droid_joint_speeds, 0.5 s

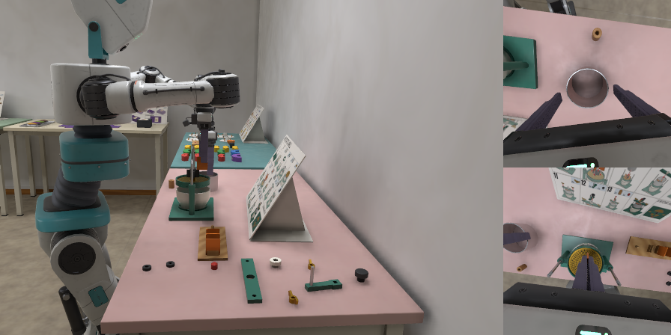R joints 96 24 -89 107 -84 91 104, 395 -54 191, 0 0 -100, -36 -93 0, 3. L joints 104 36 -121 92 101 -67 46, 496 201 91, 0 0 -100, 10 99 0, 128. Torso joints 385. Base. Camera -62 -1310 474, 45 87 -23, 89 -45 4

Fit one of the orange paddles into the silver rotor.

[-0.04, 0.00, -0.03, 0.01, -0.05, -0.04, 0.00, 1.00, 0.00, 0.00, 0.00, 0.00, 0.00, 0.00, 0.00, 0.00, 0.000, 0.000, 0.000, 0.000]
